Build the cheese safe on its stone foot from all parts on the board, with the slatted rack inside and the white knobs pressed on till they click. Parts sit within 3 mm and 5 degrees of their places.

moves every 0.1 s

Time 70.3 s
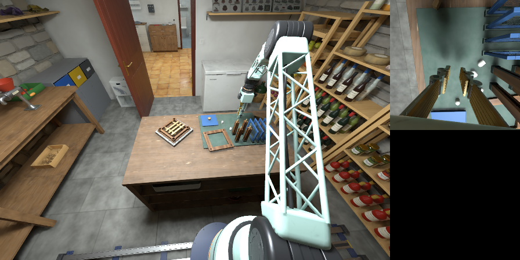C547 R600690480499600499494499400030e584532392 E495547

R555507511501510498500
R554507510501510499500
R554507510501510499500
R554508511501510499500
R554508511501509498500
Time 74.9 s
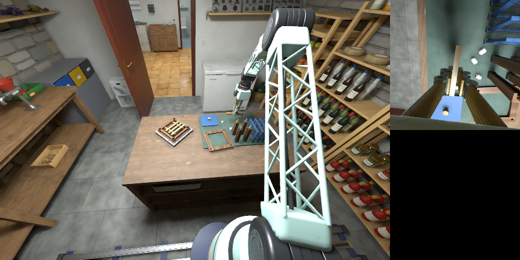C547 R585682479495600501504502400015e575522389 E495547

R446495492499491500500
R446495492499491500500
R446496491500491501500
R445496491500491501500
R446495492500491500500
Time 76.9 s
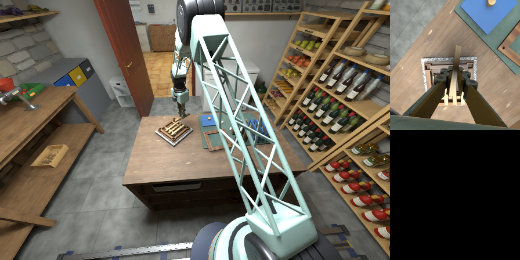C547 R471677460500600500565500424015e500515377 E495547

R446508491500491501500
R449513492500491501500
R453519493500492501500
R469525495500495501500
R485526498501497501500
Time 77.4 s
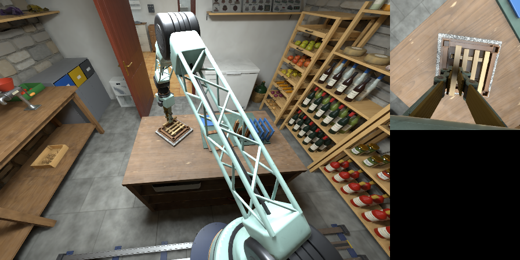C547 R444686455502600499576498435015e484525376 E495547

R497517500
R500506500
hold
hold
R501501500
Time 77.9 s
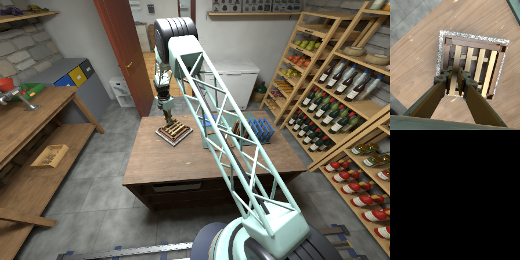C547 R443690455500600501577500436015e483527376 E495547

R501502500
R501503500
R500505500
R500505499
R500506500
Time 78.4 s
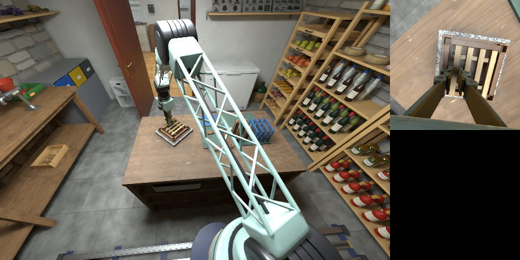C547 R443692455501600500577500436015e483528377 E495547

R500506500500500501500
R500506500
R500505500
R500503500
R500500500
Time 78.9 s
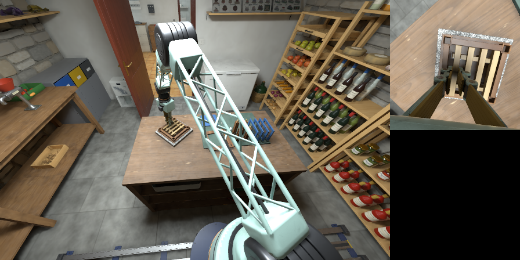C547 R443694455500600500577500436015e483530378 E495547

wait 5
R500500500500500500510
R500500500500500500506
hold
hold
hold
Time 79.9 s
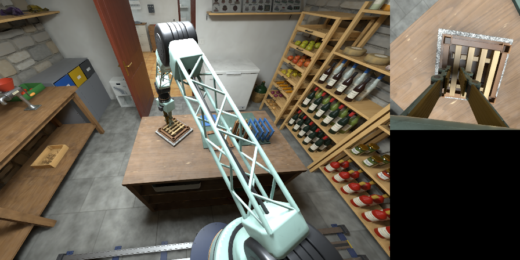C547 R443694455500600500577500436024e483530378 E495547

hold
hold
hold
R501484500
R504469499500501500523
R516460498500503500500
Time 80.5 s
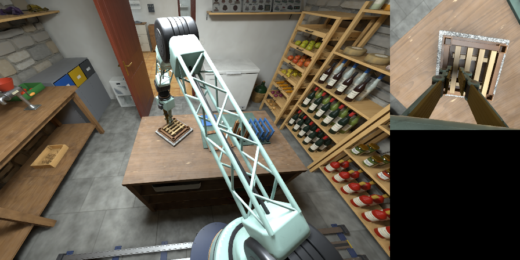C547 R443690455500600501577501436021e485525376 E495547

R531464497499505500500
R543471496499507500500
R549476494499508500500
R551482494499508499500
R552485494498508499500
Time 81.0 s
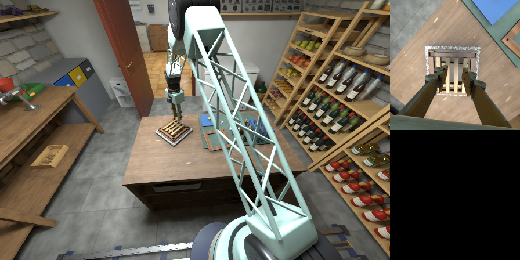C547 R465673452499600501568502427044e499508372 E495547

R553487494499508499500
R554489495499508499500
R554490494499509499500
R554491494499509498500
R554492494499508498500
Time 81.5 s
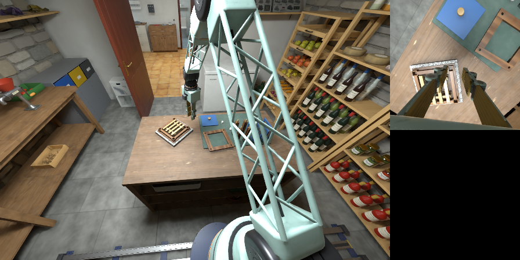C547 R493667449499600501555502417044e517497369 E495547

R554493494498508498500
R554493494499509499500
R554493494499509499500
R554494493499508499500
R554494495499508498500
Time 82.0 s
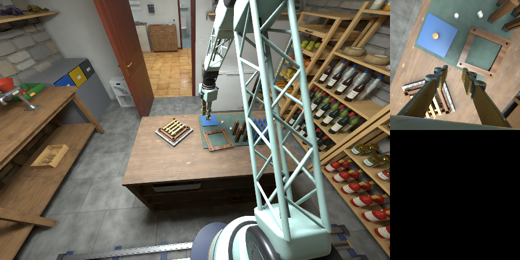C547 R522663446498600501542501409044e535491368 E495547

R554494494499509498500
R553493494499509499500
R554494494499508499500
R554494493500508498500
R553494493500508498500
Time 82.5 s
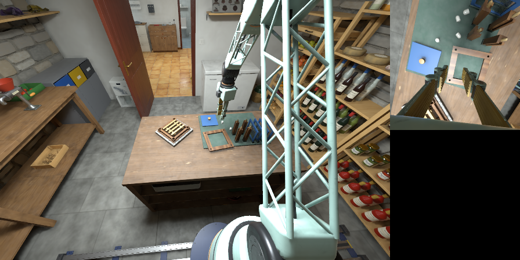C547 R551660443499600501527501404044e552487365 E495547

R554493494499509499500
R554494495499509499500
R551494495499508498500
R543495495500507498500
R533496496500505498500
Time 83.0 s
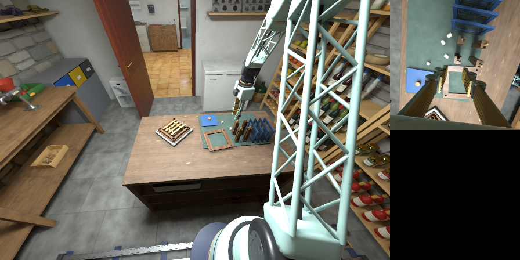C547 R576657440499600500513500401044e568485362 E495547

R517498498
R505499500
hold
R499500501500500499500
hold
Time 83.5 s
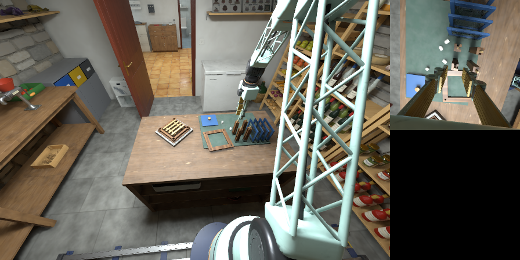C547 R583656439500600500510500401044e570484361 E495547

R500502500
R500513500
R500525501
R500536501
R500539500
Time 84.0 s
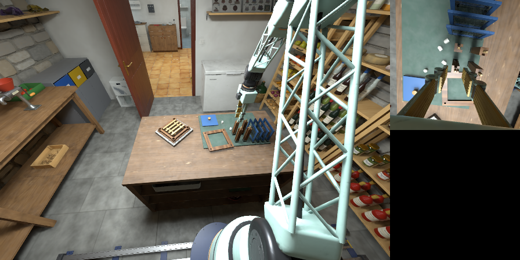C547 R583663440500600500510500401044e571490366 E495547

R500532499
R500522500
R500510499
R500504500
hold
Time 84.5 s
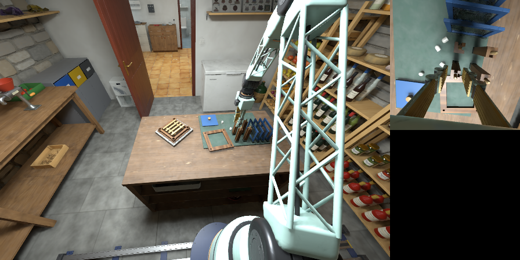C547 R583676440500600500510500401044e572496371 E495547

R500499499500500500460
R500500500500500500460
R500500500500500500460
hold
R500500500500500500466
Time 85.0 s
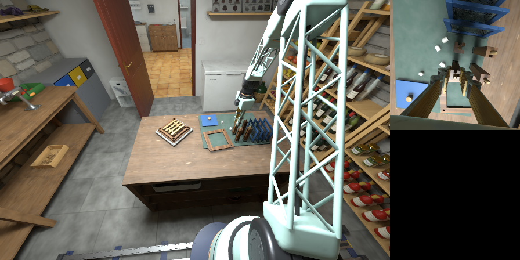C547 R583676440500600500510500401027e572496371 E495547

hold
hold
hold
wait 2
R499484500
R497467500500499500500
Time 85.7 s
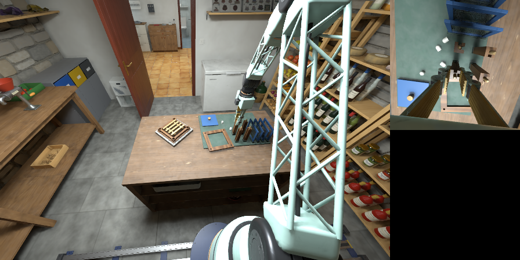C547 R583674439500600500510500401025e571494370 E495547

R487457497500494500500
R477460496499488500500
R468470495499483500500
R464479494499481500500
R463489495499481500500
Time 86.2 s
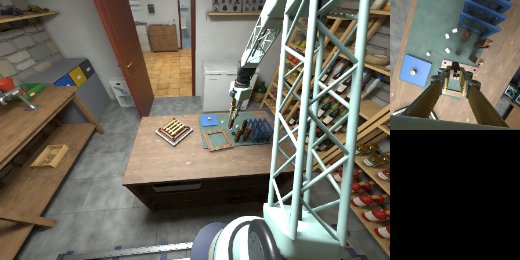C547 R568655437501600501536501407025e562482360 E495547

R463492494499481501500
R464494494499481501500
R464495493499481501500
R463498494499481501500
R464499494500481501500
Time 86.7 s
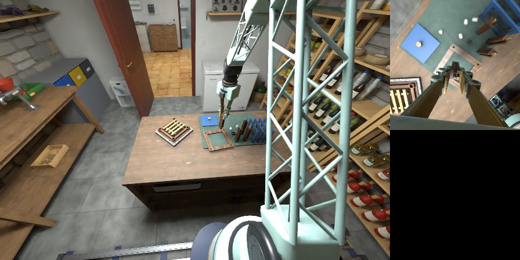C547 R549653434501600500566499425025e550479357 E495547

R464499494500481501500
R464500493500481501500
R464501494499481501500
R464501494499481501500
R463501494499481501500
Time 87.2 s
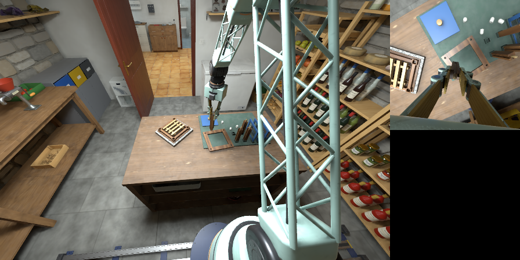C547 R531653430501600500587499450025e539478355 E495547

R463502494500481501500
R464503494500481501500
R464503494500481502500
R463503493500481502500
R464503493500481501500
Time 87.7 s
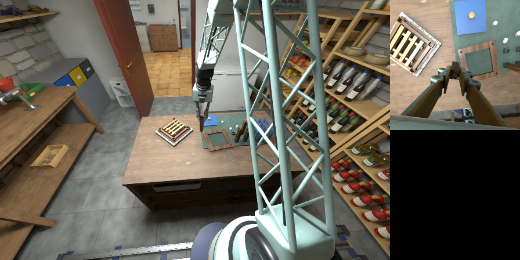C547 R511654427501600500599499484025e527479354 E495547

R464503493499481501500
R463503494499481501500
R464504494500481501500
R464504494500481501500
R463503494500481501500
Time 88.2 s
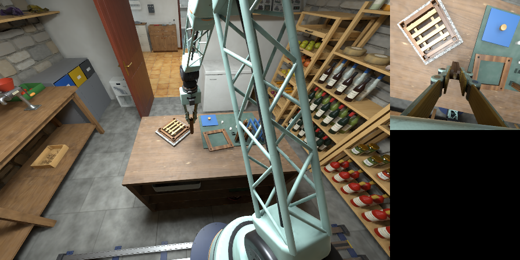C547 R490656423501600500597499523025e515480353 E495547

R463503494500481501500
R464503493500481501500
R464504493500481501500
R464504494500481501500
R463505494500481501500
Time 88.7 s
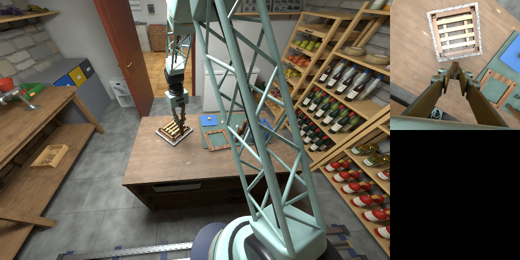C547 R471658420501600500583499556025e503483351 E495547

R464506494500481502500
R465507494500482502500
R471509496500485501500
R479510497500489501500
R490508498
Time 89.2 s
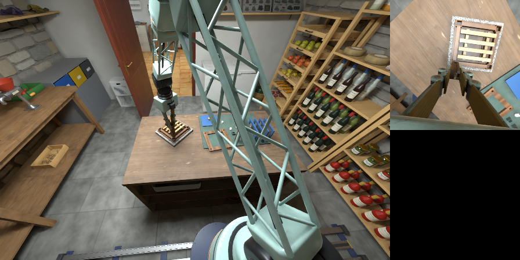C547 R456663417501600500565499576025e493488351 E495547

hold
R500499500500500501500
R500499500
hold
R500501500
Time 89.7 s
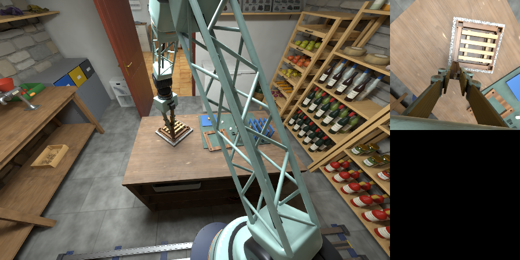C547 R455663417500600500564500577025e493488351 E495547

R500504500
R500505500
R501505500
R501504500
R500505500
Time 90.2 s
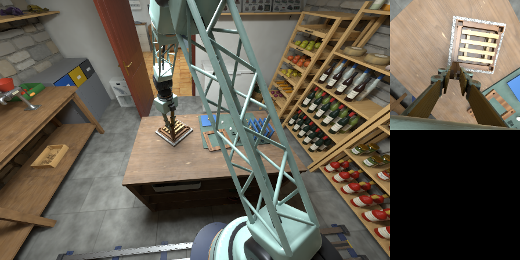C547 R455665417500600500564500577025e492489352 E495547

R500505499
R500506500500500500500
R500506500
R500505500
R500504500
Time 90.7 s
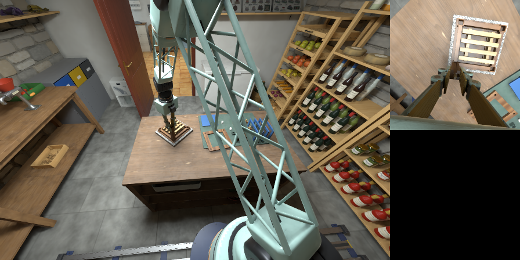C547 R455669417500600500564500577025e491491353 E495547

R500505500
R500505500
R500504500
R500502500
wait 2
R500500500
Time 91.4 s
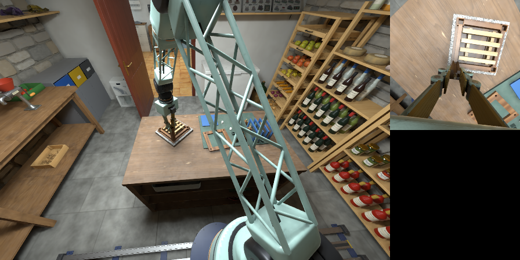C547 R455670417500600500564500577025e491492354 E495547

hold
hold
hold
R500500500500500500511
hold
hold
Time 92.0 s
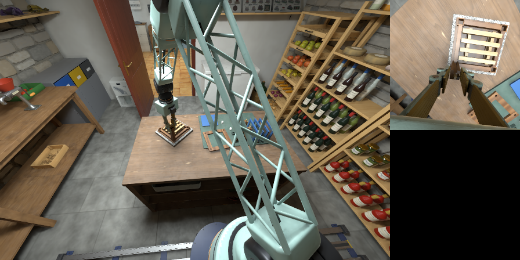C547 R455670417500600500564500577036e491492354 E495547

hold
hold
hold
R500484500
R501467500500500500508
R504452500
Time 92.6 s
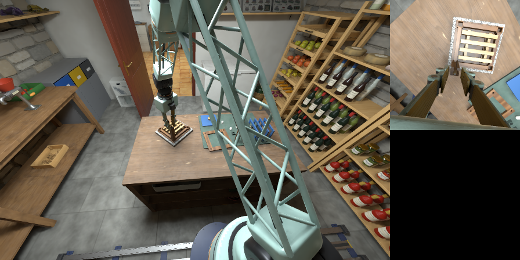C547 R456661417500600500564500577038e493488351 E495547

R510451500500502500500
R527460501499505500500
R544473500499508500500
R554488502499509500500
R557494501499510499500
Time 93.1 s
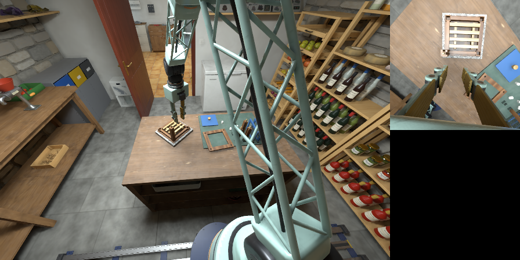C547 R475645417499600501573501569044e507475343 E495547

R558498501499510499500
R558501501499510499500
R558503501499510498500
R557505501500510498500
R557506501500510498500
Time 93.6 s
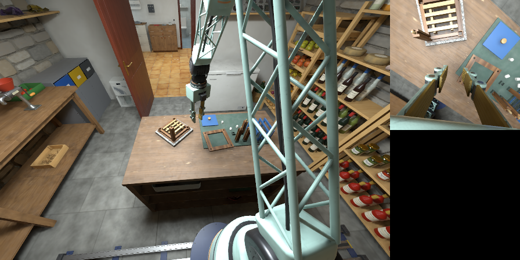C547 R506646418498600500584501554044e524471344 E495547

R558506501500510498500
R557506501500510498500
R557507501500510498500
R557507501500509498500
R557508501500509498500
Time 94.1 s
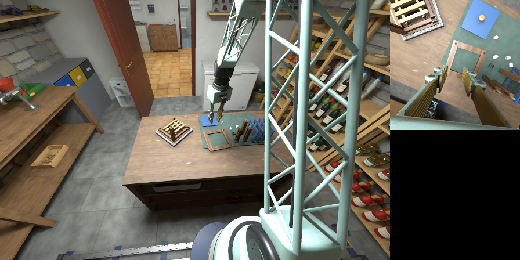C547 R533649419498600500592502540044e542471347 E495547

R556508500500510498500
R557508501500510498500
R557508502500510498500
R557507501500510498500
R557507501500510498500
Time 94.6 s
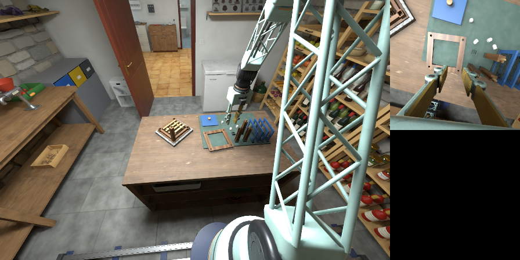C547 R563653419498600500598502522044e559473350 E495547

R555508501500509498500
R547507501500508498500
R535505500500506498500
R519502500
R507502501500501498500
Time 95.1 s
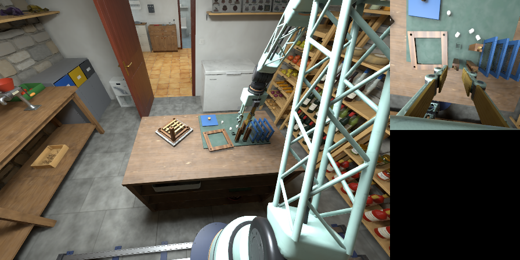C547 R585656419498600500600502510044e572476351 E495547

hold
hold
R499512500500500498500
R499526500
R500537501
